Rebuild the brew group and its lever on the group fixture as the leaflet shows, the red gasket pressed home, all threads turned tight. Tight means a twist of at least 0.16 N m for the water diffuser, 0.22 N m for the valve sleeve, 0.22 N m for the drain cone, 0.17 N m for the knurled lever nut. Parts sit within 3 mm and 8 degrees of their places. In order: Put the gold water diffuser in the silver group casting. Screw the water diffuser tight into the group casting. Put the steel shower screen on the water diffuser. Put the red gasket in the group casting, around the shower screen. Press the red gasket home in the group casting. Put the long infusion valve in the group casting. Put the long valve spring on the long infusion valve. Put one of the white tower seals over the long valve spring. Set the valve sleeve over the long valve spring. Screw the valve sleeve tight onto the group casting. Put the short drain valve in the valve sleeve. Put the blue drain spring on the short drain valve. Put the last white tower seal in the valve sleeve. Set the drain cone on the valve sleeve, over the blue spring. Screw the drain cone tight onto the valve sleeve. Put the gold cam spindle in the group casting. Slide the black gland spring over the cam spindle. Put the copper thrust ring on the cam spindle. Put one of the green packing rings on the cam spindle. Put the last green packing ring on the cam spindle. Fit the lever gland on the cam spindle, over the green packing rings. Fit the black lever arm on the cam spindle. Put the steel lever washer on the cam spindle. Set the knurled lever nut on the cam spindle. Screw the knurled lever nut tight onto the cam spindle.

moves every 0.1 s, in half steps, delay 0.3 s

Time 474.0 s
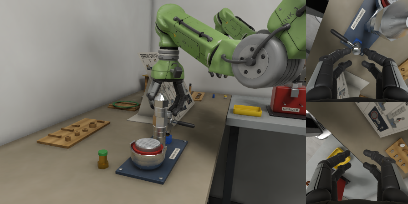C513 R580532540500600500452500588031t518477646i518524647m482524647r482476647e603497472 L512548428500600501406500466027t519521646i518478646m482479646r482521646e554508367

hold
hold
L500500498500502500500t500498500i500502500m500502500r500498500
Lt500496500i500505500m500504500r500496500
L502500498500502500500r500496500
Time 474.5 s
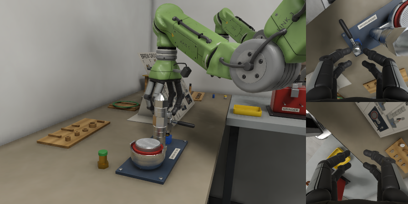C513 R580532540500600500452500588031t518477646i518524647m482524647r482476647e603497472 L510548428500600500422500438027t519521646i518478646m482479646r482521646e553510368

L502500498500506500500t500496500i500505500m500504500r500496500
L504500499500520500500t500501500i500501500m500500501r500499500
L506498501500538500500t500484493i500524489m500522490r500477490
L511498502500564500500t500470483i500542473m500540474r500460474
L513498503500584500500t500465479i500546466m500542468r500458469
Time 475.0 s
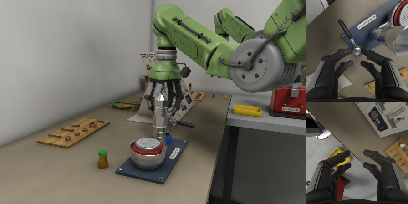C513 R580532540500600500452500588031t518477646i518524647m482524647r482476647e603497472 L510548428500600500420500440019t519518646i518482647m482483646r482517646e553509368

L515498501500596500500t500470482i500541472m500529479r500471479
L516496498500598500500t499472485i500539475m500527483r500474483
L515498495500596500500i500541474m500528482r500472482
L515498493502596500500t499471484m500529481e509478486
L512498491502598500500t500472485i500540475m500527482r500473482e511478483
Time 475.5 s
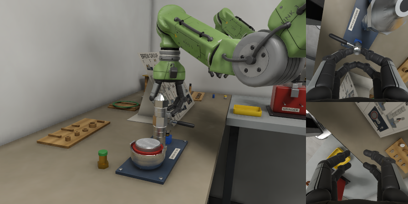C513 R580532540500600500452500588031t518477646i518524647m482524647r482476647e603497472 L513549428500600500400500503013t519514645i518485645m482495641r482504641e554507367

L512498489500598502500t500474486i500538477m500526484r500475484
L510498488500598502500t500475487i500536479m500524485r500476485
L509498486500594500500t500476488i500535480m500523486r500477486
L505498487500578500500i500534481m500522487r500478487
L504498489500556500500t500477489i500533482r500479488
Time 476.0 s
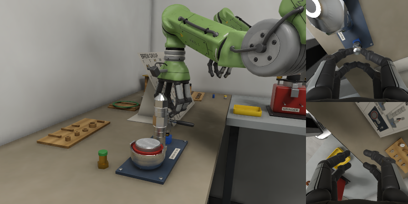C513 R580532540500600500452500588031t518477646i518524647m482524647r482476647e603496472 L517549427500600500437500578013t518515645i518485645m482495641r482505641e556502363

L503498493500530500500t500480491i500530485m500518491r500482491
Lt500486494i500521491m500510496r500491496
Lt500491497i500514495m500503499r500497499
hold
Lt500493498i500510497m500503499r500498499
